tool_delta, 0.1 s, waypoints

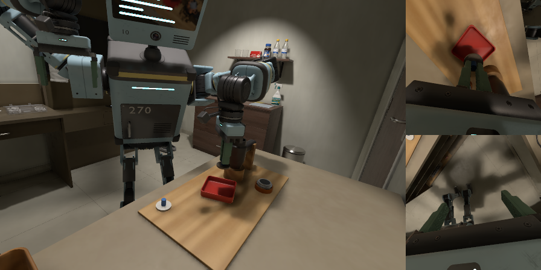R -370 67 569, 0 100 0, -93 0 -36, 110. L 88 250 535, 0 100 1, -21 -1 98, 12. Base. Camera 375, 3 32 95, 100 -9 0

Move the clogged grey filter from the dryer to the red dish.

R500500500 L504495551500500500495 B500500500
